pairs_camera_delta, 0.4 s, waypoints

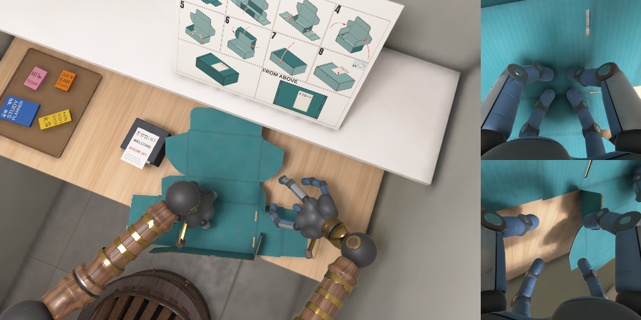R 150 105 1053, -45 -38 81, -43 -70 -56, 100, tips 0 -60 179, 60 0 179, 0 60 179, -60 0 179. L -135 153 1108, 1 22 97, -85 51 -11, 38, tips 0 29 179, 29 -1 179, 0 -29 179, -28 0 179. Base. Camera 1134, 0 -22 -97

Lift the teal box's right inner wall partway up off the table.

R: position x=+6 y=-14 z=+6 rotation rx=-1.0 ry=+0.3 rz=+4.0 grip=+1 thumb thumb_x=+0 thumb_y=+0 thumb_z=+0 middle middle_x=+0 middle_y=+0 middle_z=+0 ring ring_x=+0 ring_y=+0 ring_z=+0 | L: position x=-3 y=+6 z=+13 rotation rx=+0.0 ry=-0.2 rz=+0.1 grip=+4 thumb thumb_x=+0 thumb_y=+3 thumb_z=+2 index index_x=+3 index_y=+2 index_z=+2 middle middle_x=+0 middle_y=-1 middle_z=+1 ring ring_x=+0 ring_y=-1 ring_z=+1 | base forward=+0 left=+0 turn_left=+0.0
